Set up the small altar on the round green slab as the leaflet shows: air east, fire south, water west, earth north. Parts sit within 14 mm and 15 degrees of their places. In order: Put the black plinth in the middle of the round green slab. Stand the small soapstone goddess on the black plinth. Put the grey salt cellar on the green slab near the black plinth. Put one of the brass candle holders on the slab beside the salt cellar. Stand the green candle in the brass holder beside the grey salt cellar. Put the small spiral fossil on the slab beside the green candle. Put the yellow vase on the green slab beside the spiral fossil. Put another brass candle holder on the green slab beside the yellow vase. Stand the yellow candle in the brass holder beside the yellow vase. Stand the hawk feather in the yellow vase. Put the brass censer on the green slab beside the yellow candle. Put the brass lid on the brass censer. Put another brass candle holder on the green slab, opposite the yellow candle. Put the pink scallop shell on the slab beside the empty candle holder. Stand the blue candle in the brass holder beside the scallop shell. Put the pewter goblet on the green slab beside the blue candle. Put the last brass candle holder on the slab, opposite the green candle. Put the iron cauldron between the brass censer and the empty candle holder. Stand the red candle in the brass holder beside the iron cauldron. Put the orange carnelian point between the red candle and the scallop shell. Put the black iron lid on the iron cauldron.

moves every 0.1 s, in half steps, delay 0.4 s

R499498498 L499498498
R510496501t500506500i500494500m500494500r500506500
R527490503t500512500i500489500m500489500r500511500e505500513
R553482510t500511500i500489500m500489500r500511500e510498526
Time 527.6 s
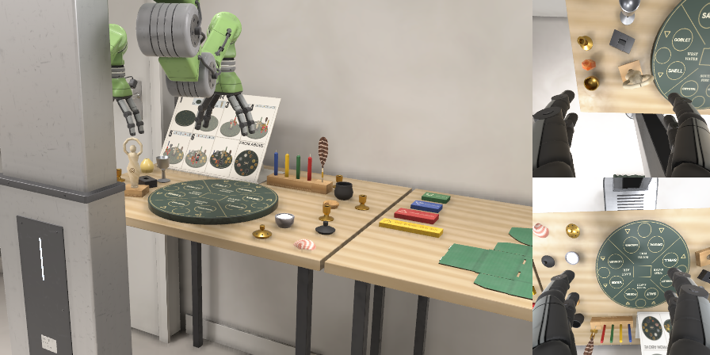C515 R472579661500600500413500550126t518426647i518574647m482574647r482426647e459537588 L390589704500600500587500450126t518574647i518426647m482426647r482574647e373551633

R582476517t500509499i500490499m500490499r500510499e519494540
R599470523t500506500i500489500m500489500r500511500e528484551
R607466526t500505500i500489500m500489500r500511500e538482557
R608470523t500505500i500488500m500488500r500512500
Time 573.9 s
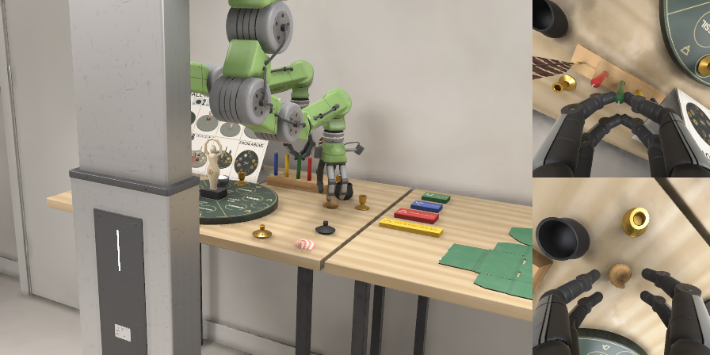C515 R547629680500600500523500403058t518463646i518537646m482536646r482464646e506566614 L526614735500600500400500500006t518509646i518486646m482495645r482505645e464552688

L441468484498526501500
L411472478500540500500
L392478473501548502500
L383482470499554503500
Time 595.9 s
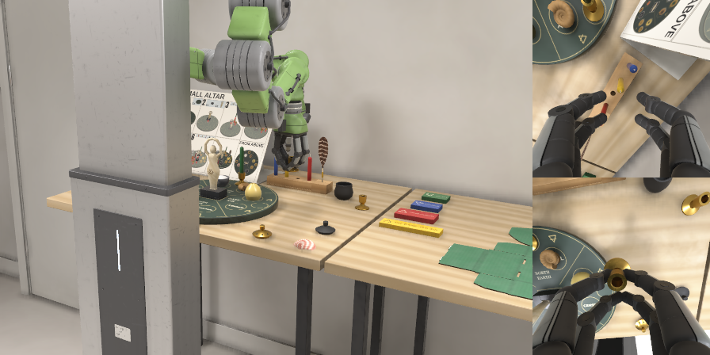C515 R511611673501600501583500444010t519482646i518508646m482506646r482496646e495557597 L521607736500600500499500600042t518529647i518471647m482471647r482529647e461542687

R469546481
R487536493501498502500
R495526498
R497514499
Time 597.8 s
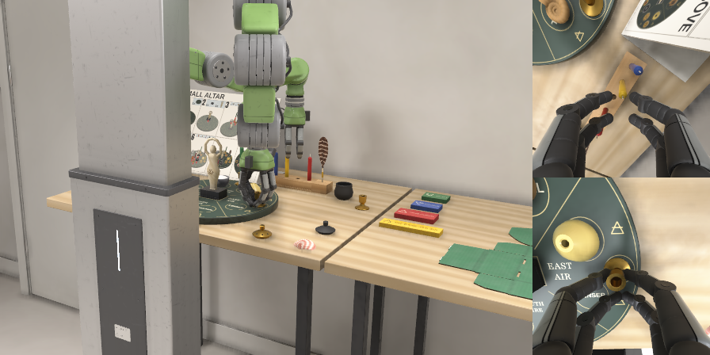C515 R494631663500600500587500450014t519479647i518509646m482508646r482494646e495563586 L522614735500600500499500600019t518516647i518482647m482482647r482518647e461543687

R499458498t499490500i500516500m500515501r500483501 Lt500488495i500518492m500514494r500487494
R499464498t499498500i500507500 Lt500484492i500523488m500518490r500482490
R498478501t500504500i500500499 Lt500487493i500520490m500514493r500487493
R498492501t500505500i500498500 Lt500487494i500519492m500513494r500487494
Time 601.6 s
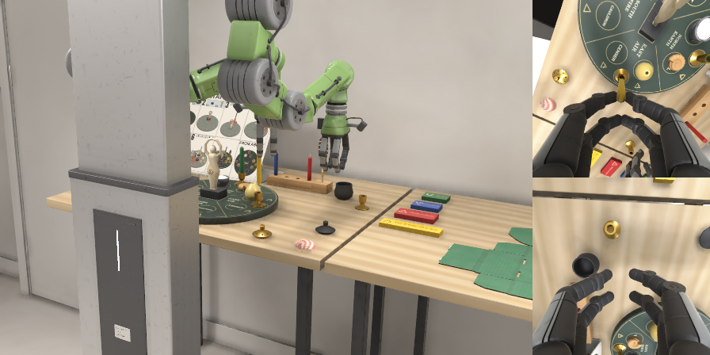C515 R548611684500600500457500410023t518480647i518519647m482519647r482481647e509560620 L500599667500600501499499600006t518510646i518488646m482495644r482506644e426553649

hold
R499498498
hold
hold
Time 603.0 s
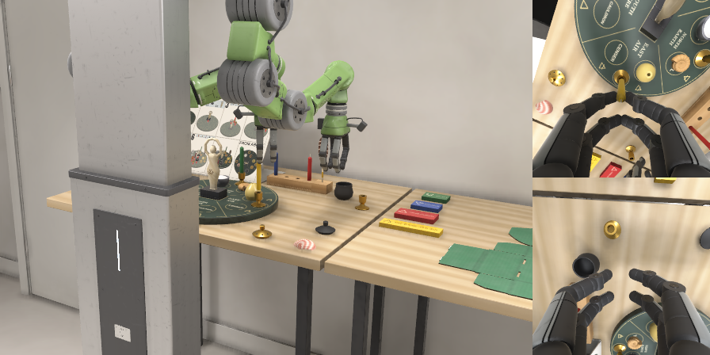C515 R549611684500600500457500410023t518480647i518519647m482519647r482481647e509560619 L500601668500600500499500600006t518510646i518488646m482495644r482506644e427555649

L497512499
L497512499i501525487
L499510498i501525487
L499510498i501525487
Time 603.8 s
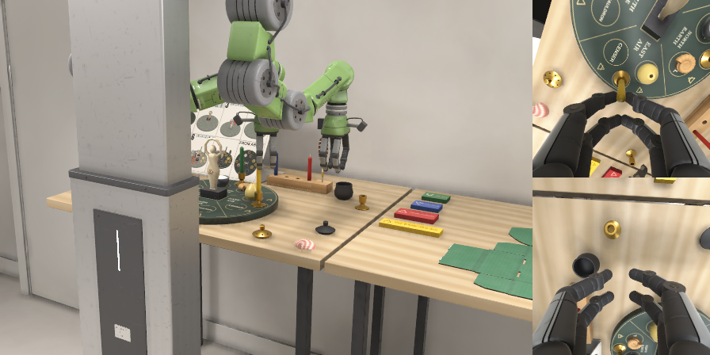C515 R549611684500600500457500410023t518480647i518519647m482519647r482481647e509560619 L500606667500600500499500600006t518510646i518488646m482495644r482506644e426558649

Li501525487
Li501525487
Lt500484493i501523489m500517491r500483491
L497502499t500493497i501511495m500508496r500492496
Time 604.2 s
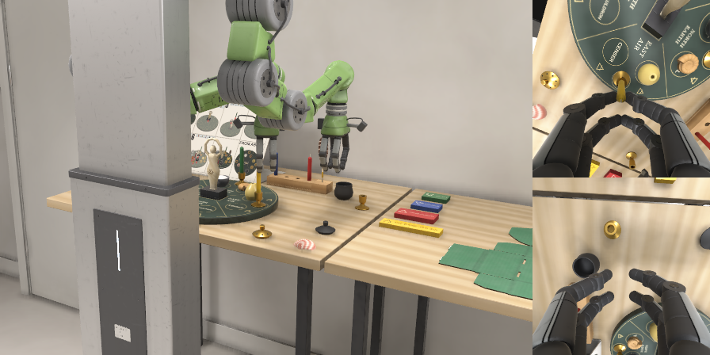C515 R549611684500600500457500410023t518480647i518519647m482519647r482481647e509560619 L500608668500600500499500600006t518510646i518489646m482495644r482506644e426558649

R497496499 L497504499t500501500i500500501m500500501r500500501
Li500499500m500499500r500501500
R499500498 Lt500501500i500498500m500499500r500501500
L499496498500500500500t500502500i500498499m500498499r500502499
L499492498t500504500i500496500m500497500r500503500
R497498499 L499478498t500510500i500491500m500488501r500512501
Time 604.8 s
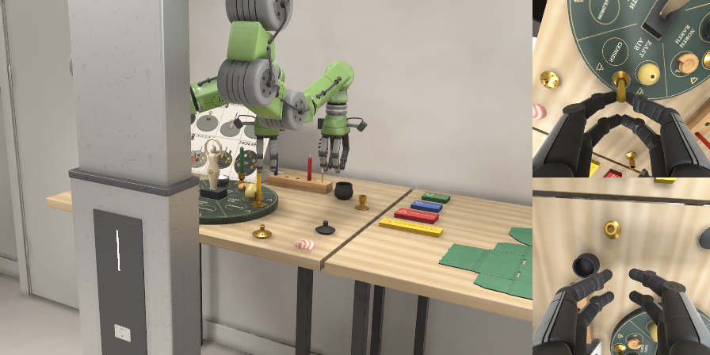C515 R549610684500600500457500410023t518480647i518519647m482519647r482481647e509559619 L500608668500600500499500600009t518512646i518487647m482494645r482507645e426558649

L497460499t500514500i500486501m500481502r500518502
R497482499 L497444499t500517500i500483500m500478501r500521501
R497460504 L496438500t500517500i500481500m500478501r500521501
R494432522 L484448520500496500500t500512500i500487500m500484500r500516500
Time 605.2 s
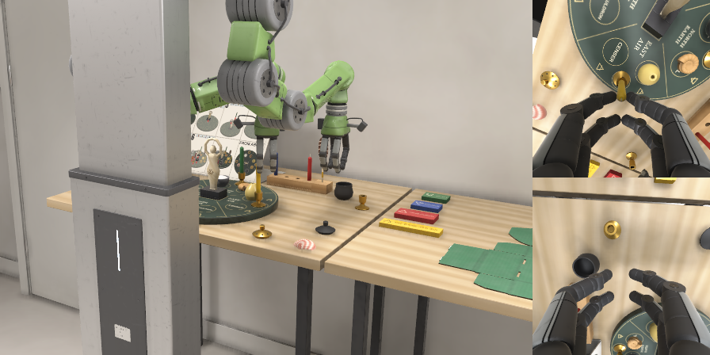C515 R549611684500600500457500410023t518480647i518519647m482519647r482481647e509560619 L500607668500600500499500600015t518515646i518484646m482491645r482510644e426557649

R486412546 L466468550500488500500t500507500m500491500r500509500
R479418578 L448488581498480501500r500504500
R473442606 L436500601499476503500
R471466618 L431506608501474502500
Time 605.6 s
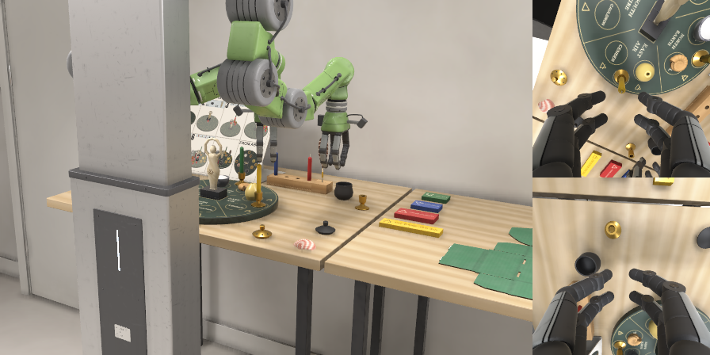C515 R549607685500600500457500410023t518480647i518519647m482519647r482481647e509558620 L500597668500600500499500600050t518534647i518467647m482469646r482531646e427553649

R470480621 L430510609503474501500
R475492596 L425510605503472501500
R482500562 L421510602501472502500
R491504530504500500500 L416510596501472502500
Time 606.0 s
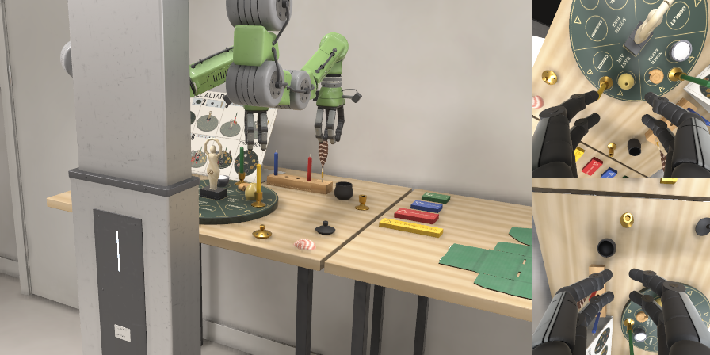C515 R545591700500600499457499410023t518480647i518519647m482519647r482481647e512548633 L490593683500600499487501599064t518540647i518460647m482460646r482540646e423551652

R498502508 L411510592503472501500
L406510586503474501500
L399512582503474501500
L396510577503472501500
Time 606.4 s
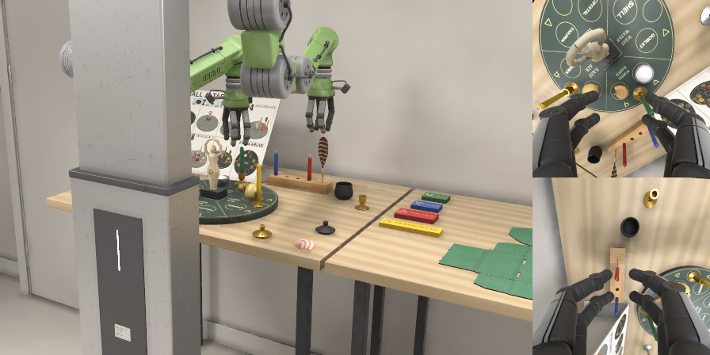C515 R540590722500600498457499410023t518480647i518519647m482519647r482481647e514542651 L473596709500600499465501594064t518540647i518460647m482460646r482540646e419552656

L393510572503472501500
L388512566502472504500
L386512562502474504500
L389514560503474501500
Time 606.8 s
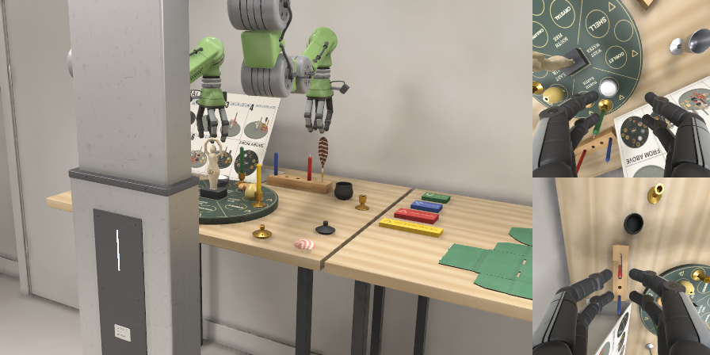C515 R540590722500600500457500410023t518480647i518519647m482519647r482481647e514542651 L452599727501600499447501585064t518540647i518460647m482460646r482540646e417554661

L396518556503476501500
L421526543502480504500
L453530526502488504500
L478522510
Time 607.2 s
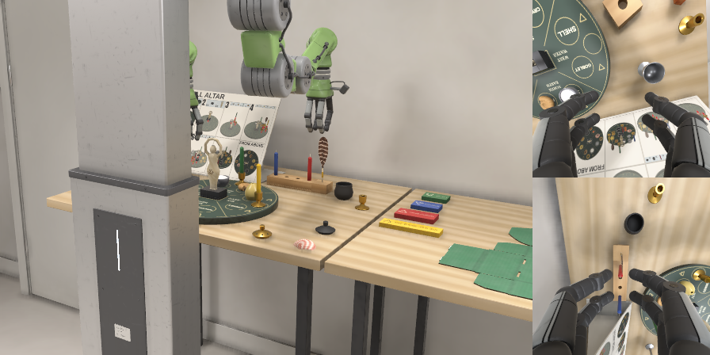C515 R540590722500600500457500410023t518480647i518519647m482519647r482481647e514542651 L432601739501600499433501574064t518540647i518460647m482460646r482540646e414554666

hold
L501498497
hold
hold
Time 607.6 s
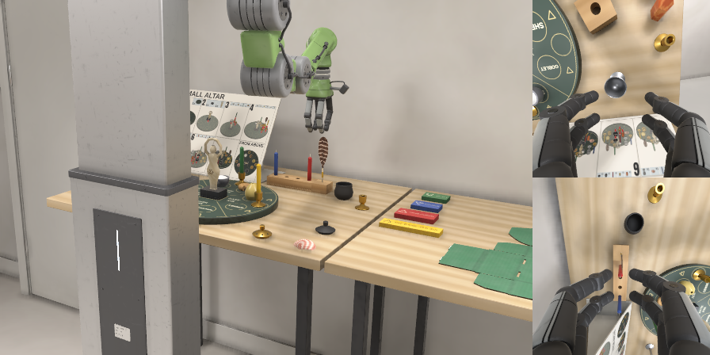C515 R540590722500600500457500410023t518480647i518519647m482519647r482481647e514542650 L415606749500600499423501564064t518540647i518460647m482460646r482540646e411556673

hold
L502500499
R501498497
L504500498
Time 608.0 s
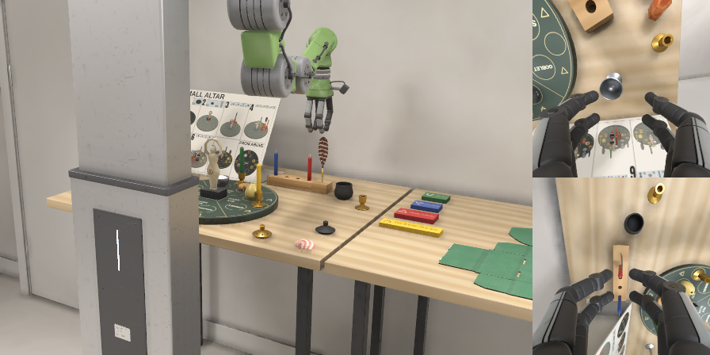C515 R540590722500600500457500410023t518480647i518519647m482519647r482481647e514542651 L414607749500600500423500564064t518540647i518460647m482460646r482540646e410557673

hold
hold
hold
R501516493500504500500t500505500i500496500m500496500r500504500
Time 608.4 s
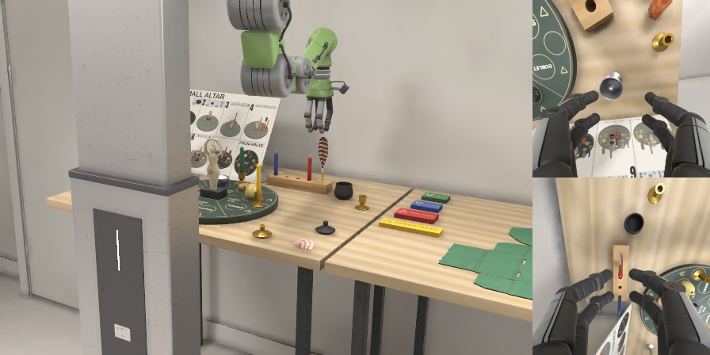C515 R540590722500600500457500410023t518480647i518519647m482519647r482481647e514542651 L414608749500600500423500564064t518540647i518460647m482460646r482540646e410557673

R500536491500506500500t500506500i500495500m500495500r500505500
R499560494t500506500i500495500m500495500r500506500
R500572496t500506500i500495500m500495500r500506500
R500564496t500506500i500495500m500495500r500506500 L499498498
R501544497t500506500i500495500m500495500r500506500 Le499518503
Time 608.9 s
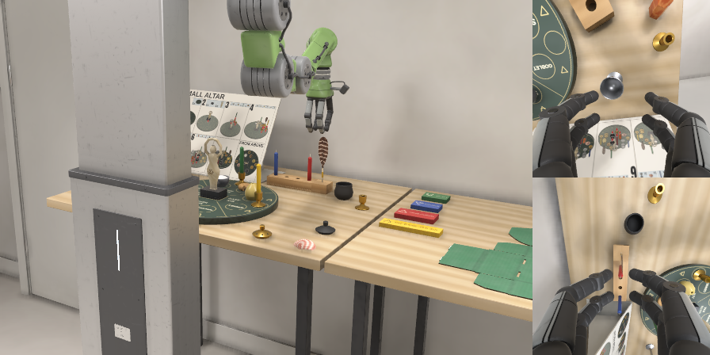C515 R540591722500600500456500410021t518481647i518518647m482519647r482482647e514543650 L415608749500600500423500564064t518540647i518460647m482460646r482540646e411557673

R499520498t500506500i500495500m500495500r500506500 Le499518503
Rt500502500i500495500m500495500r500506500
Ri500495500m500495500
Rt500508496i500491496m500491496r500509495
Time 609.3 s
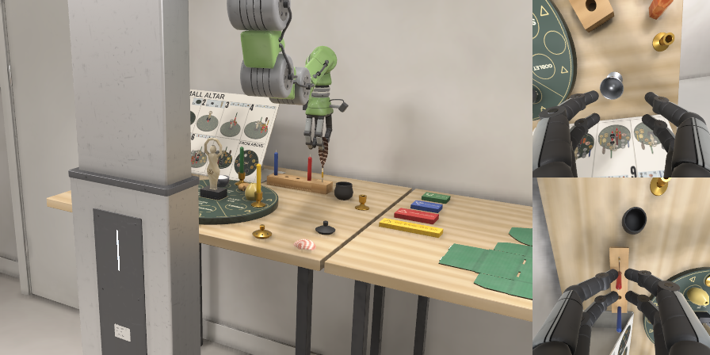C515 R540605721500600499454499411006t518490647i518512647m482512647r482489647e514550649 L415608750500600500423500564064t518540647i518460647m482460646r482540646e410557673

Rt500516492i500483490m500482490r500518489
Rt500521489i500476485m500475485r500525484
R501498497500502500500
Rt500518490i500475486
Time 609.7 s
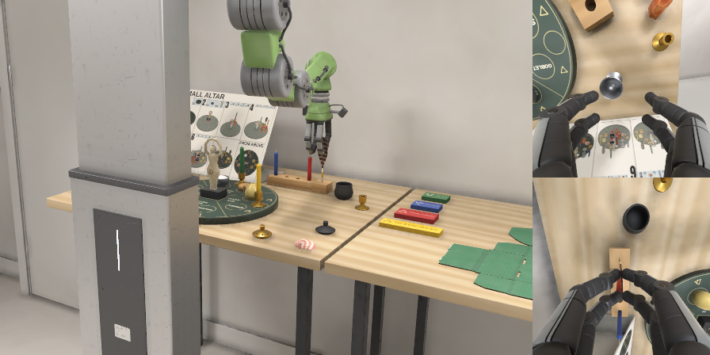C515 R540607721500600500454500411000t518493648i518508647m482508647r482494648e514551649 L415608750500600500423500564064t518540647i518460647m482460646r482540646e410559673

hold
hold
hold
R501482497
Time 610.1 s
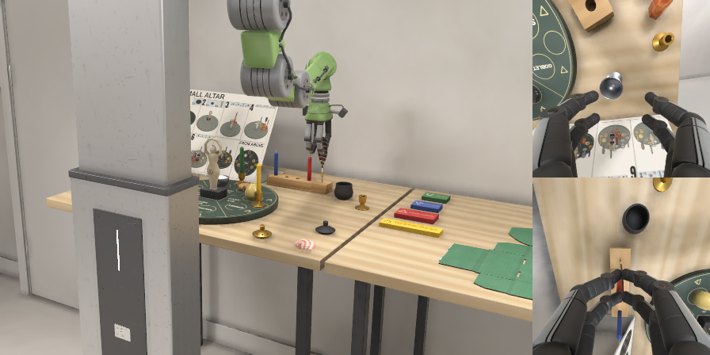C515 R540607721500600500454500411000t518496646i518507646m482506646r482496646e514551649 L415608750500600500423500564064t518540647i518460647m482460646r482540646e410559674

R501464497
R501452497
R496450497
R486446496500502500500
R477442495500504500500
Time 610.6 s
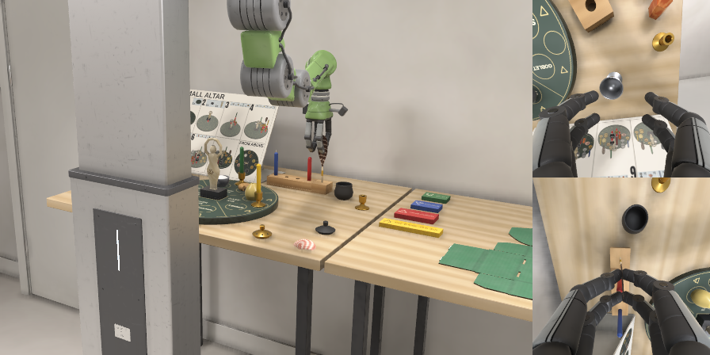C515 R540604721500600500454500411000t518496646i518507646m482506646r482496646e514550649 L415608750500600500423500564064t518540647i518460647m482460646r482540646e410559674

R475450496500506500500
R477462496
R487480498498502501500
R496492497
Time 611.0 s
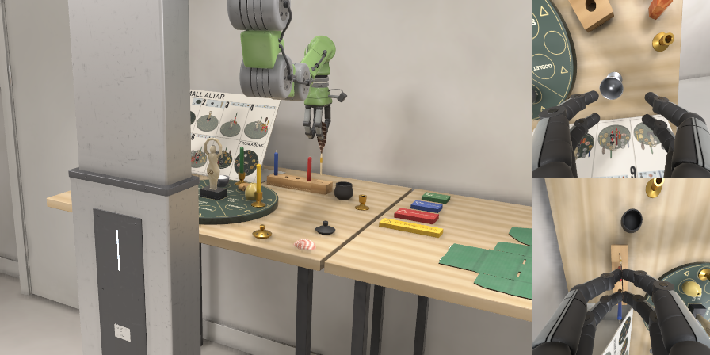C515 R538594721500600500453500412000t518496646i518507646m482506646r482496646e513547649 L415608750500600500423500564064t518540647i518460647m482460646r482540646e410559674

hold
hold
hold
hold
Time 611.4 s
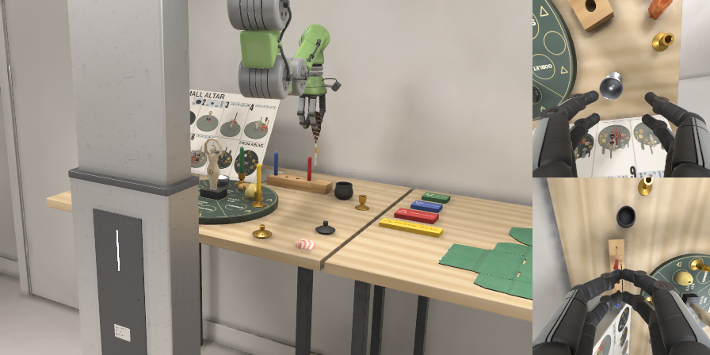C515 R534588721500600500451500413000t518496646i518507646m482506646r482496646e512543649 L414608750500600500423500564064t518540647i518460647m482460646r482540646e410559674

hold
R500498496
hold
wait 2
B497501500
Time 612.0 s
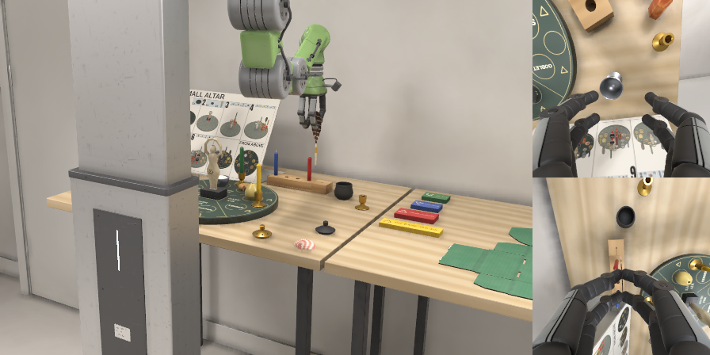C515 R534588721500600500451500413000t518496646i518507646m482506646r482496646e512543649 L415608750500600500423500564064t518540647i518460647m482460646r482540646e410559674

B488505500
B477511499
B465517499
B455521499
B447524499
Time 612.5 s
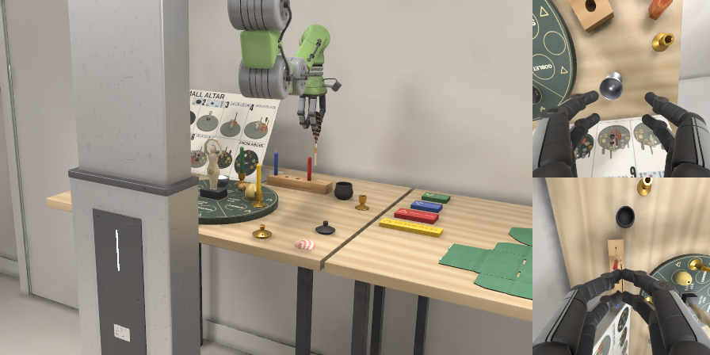C515 R534588720500600500451500413000t518496646i518507646m482506646r482496646e511543649 L414608749499600499423500564064t518540647i518460647m482460646r482540646e410559673

B443526498
B442527498
B444526498
B449524498
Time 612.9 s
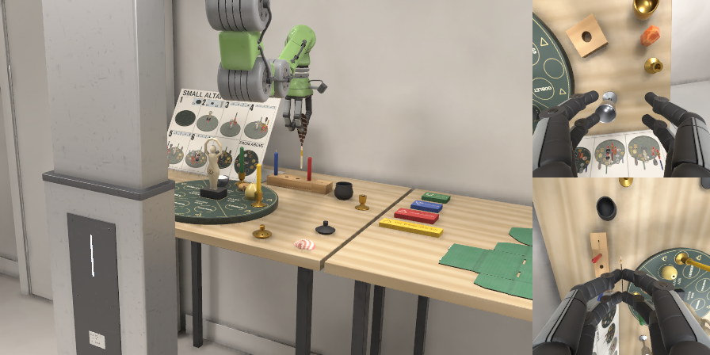C515 R517587708500600500450500413000t518496646i518507646m482506646r482496646e494543636 L397608737500600500423500564064t518540647i518460647m482460646r482540646e393559660

L504500500 B456521499
B465516499
B475511499
B487506500
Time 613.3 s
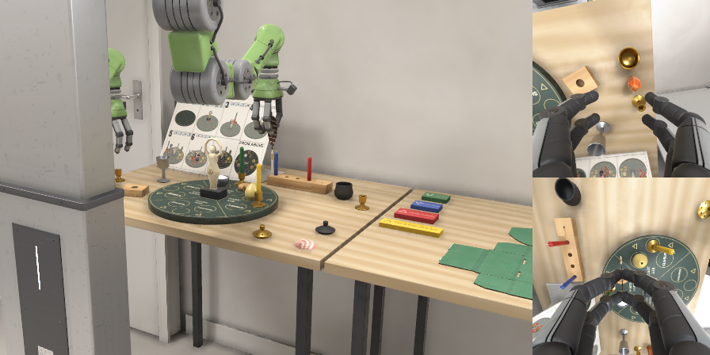C515 R496587692500600500450500414000t518496646i518507646m482506646r482496646e473543621 L376608722500600500424500565064t518540647i518460647m482460646r482540646e372559646

hold
hold
Ri500474485
hold
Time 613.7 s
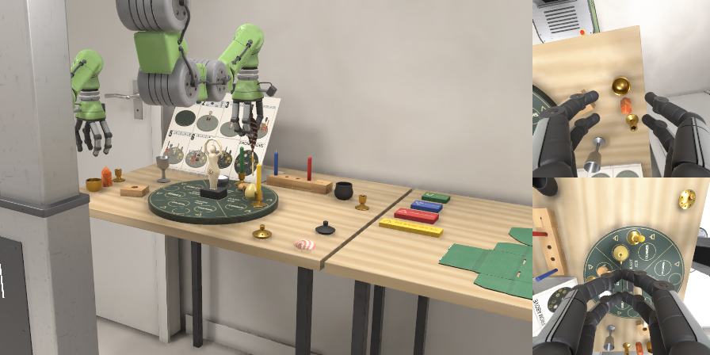C515 R486587684500600500450500414000t518496646i518507646m482506646r482496646e463543614 L366607714500600500424500565064t518540647i518460647m482460646r482540646e362559639

hold
hold
hold
hold
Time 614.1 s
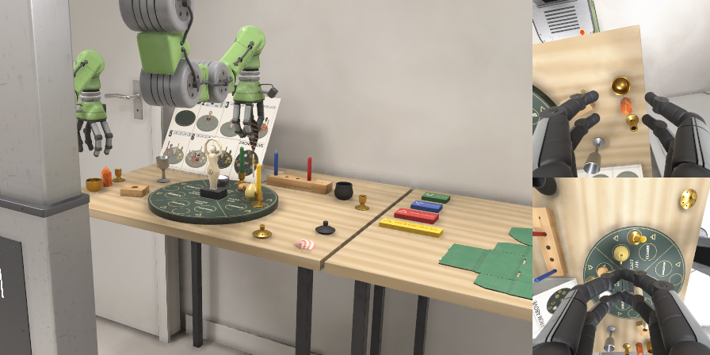C515 R487588686500600499450499414000t518496646i518507646m482506646r482496646e463543614 L368608716499600499424500565064t518540647i518460647m482460646r482540646e362559639

hold
R503512496
R502520492
R501516490
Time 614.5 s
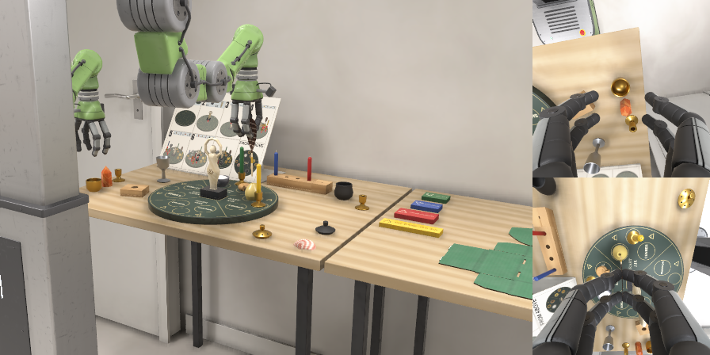C515 R486587685500600500450500414000t518496646i518507646m482506646r482496646e463543613 L367608715500600500424500565064t518540647i518460647m482460646r482540646e362559639

hold
hold
hold
hold
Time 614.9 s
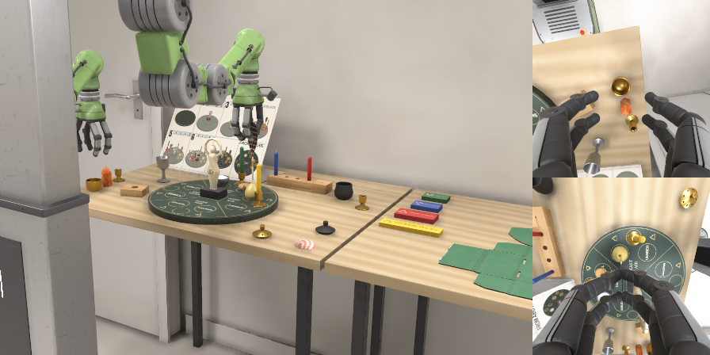C515 R487590684500600500450500414000t518496646i518507646m482506646r482496646e463545613 L367608715500600500424500565064t518540647i518460647m482460646r482540646e362559639

hold
hold
hold
R500498500
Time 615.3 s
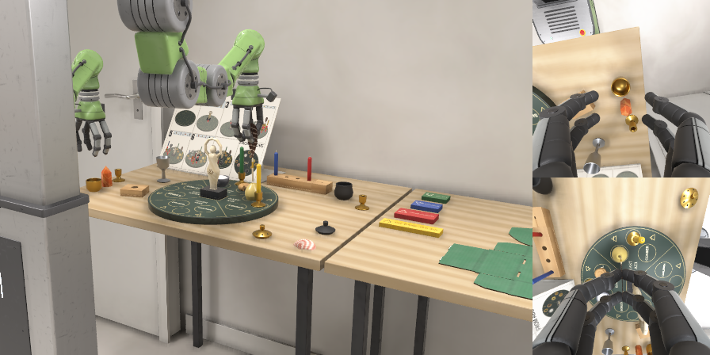C515 R487591684500600500450500414000t518496646i518507646m482506646r482496646e463545613 L367608715500600500424500565064t518540647i518460647m482460646r482540646e362559639

R502498503
R504498503
hold
R501502497
R500506496
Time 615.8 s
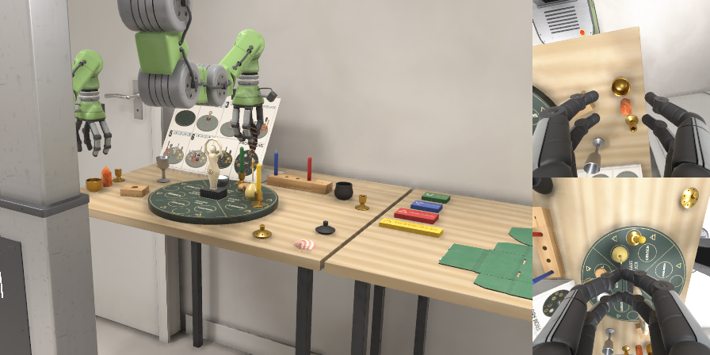C515 R487591684500600500450500414000t518496646i518507646m482506646r482496646e463545613 L367608715500600500424500565064t518540647i518460647m482460646r482540646e362559639

R500508496
R501510497
R501510497
R499510498
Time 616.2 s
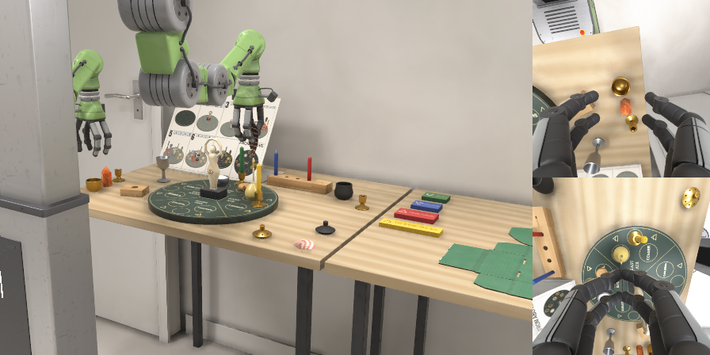C515 R487591685500600500450500414000t518496646i518507646m482506646r482496646e463545613 L367608715500600500424500565064t518540647i518460647m482460646r482540646e362559639

R499510498
R501510497
R501510497
R500512496
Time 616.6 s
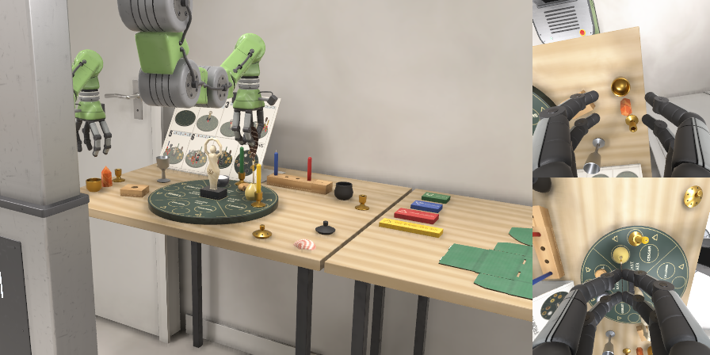C515 R487593685500600500450500414000t518496646i518507646m482506646r482496646e463546613 L367608715500600500424500565064t518540647i518460647m482460646r482540646e362559639

R501510497
R501510497
R501510497t500517491i500474484
R500510496
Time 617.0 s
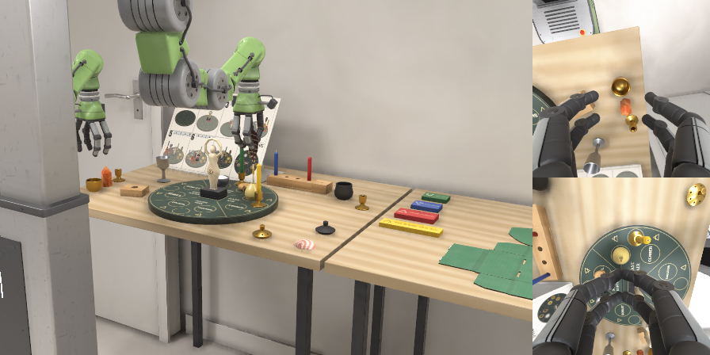C515 R487596685500600500450500414000t518496646i518507646m482506646r482496646e463547613 L367608715500600500424500565064t518540647i518460647m482460646r482540646e362559639

R501510497
R499510498
R499510498
hold
